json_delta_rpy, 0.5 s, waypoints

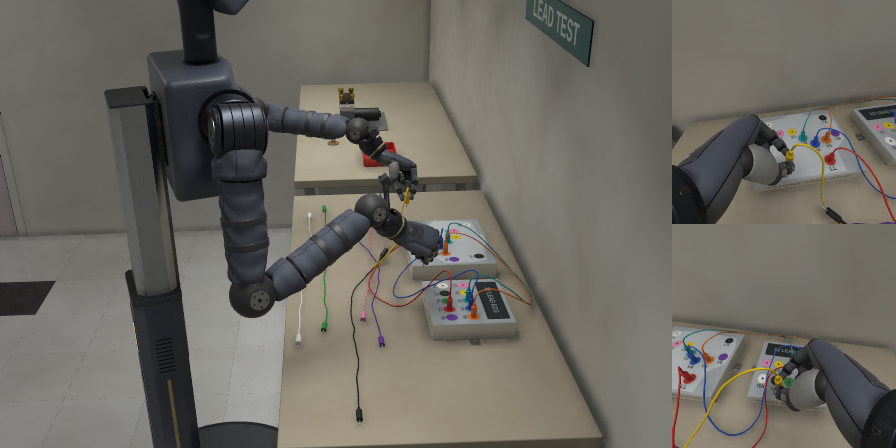R 491 -188 164, 27 45 -85, 87 -49 2, 1, tips 14 35 124, 16 58 125, 7 45 65, -10 42 58, -22 41 52. L 597 141 163, -6 -52 -85, -99 13 -1, 1, tips 14 -35 125, 16 -58 126, 7 -45 63, -10 -43 56, -22 -42 51. Base. Camera -218 -1632 1008, 29 85 -43, 94 -34 -2

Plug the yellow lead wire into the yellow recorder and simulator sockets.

{"right": {"position": {"x": 41.0, "y": 9.8, "z": 7.2}, "rotation": {"roll": 6.8, "pitch": -2.8, "yaw": -0.9}, "grip": 0.00, "thumb": {"thumb_x": 0.8, "thumb_y": 7.1, "thumb_z": -1.8}, "index": {"index_x": 1.1, "index_y": -6.7, "index_z": -1.6}, "middle": {"middle_x": 0.0, "middle_y": 0.1, "middle_z": -2.5}, "ring": {"ring_x": -0.1, "ring_y": 0.6, "ring_z": -1.1}, "little": {"little_x": 0.0, "little_y": 0.4, "little_z": -0.7}}, "left": {"position": {"x": 25.3, "y": -45.0, "z": 8.4}, "rotation": {"roll": -7.6, "pitch": 1.6, "yaw": 0.6}, "grip": 0.00, "thumb": {"thumb_x": 1.1, "thumb_y": -6.4, "thumb_z": -2.0}, "index": {"index_x": 0.1, "index_y": 5.5, "index_z": -2.0}, "middle": {"middle_x": 0.0, "middle_y": 0.5, "middle_z": 2.5}, "ring": {"ring_x": 0.0, "ring_y": 1.0, "ring_z": 3.0}, "little": {"little_x": 1.0, "little_y": 1.0, "little_z": 1.5}}}
